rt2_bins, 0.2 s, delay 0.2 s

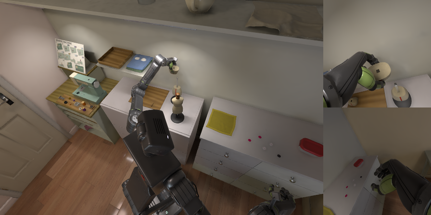R 403 -459 339, 70 42 -58, 51 -86 -1, 27, tips 15 26 124, 21 68 126, 4 68 125, -12 68 121, -28 71 110. L 554 505 356, 29 -11 -95, -74 -65 -15, 53, tips 15 -11 124, 24 -79 126, 6 -79 125, -10 -43 56, -22 -42 51. Base. Camera -50 -282 1147, 30 53 -80, 82 -57 -7

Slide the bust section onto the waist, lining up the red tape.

0 128 128 128 128 128 128 183 128 128 128 128 128 128 128 128 128 128 128 128 128 128 128 130 122 123 115 135 111 154 128 128 128 128 128 128 128 128 128 128 128 128 128 128 128 128 128 128
